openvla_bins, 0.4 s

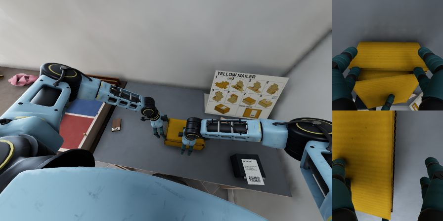R 114 170 667, 1 46 89, -15 88 -45, 112, tips 19 -73 129, 19 66 131, -19 65 131, -19 -73 129. L -19 105 718, 29 56 78, 15 -83 54, 93, tips 19 55 131, 19 -54 131, -19 -56 131, -19 54 131. Base. Camera 1549, 0 -54 -84

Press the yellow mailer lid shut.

127 138 126 128 128 128 255 128 132 128 128 128 128 128 129 128 128 133 129 126 118 115 128 128 128 212 128 128 128 128 128 128 128 128 128 128 128 128 128 128 128
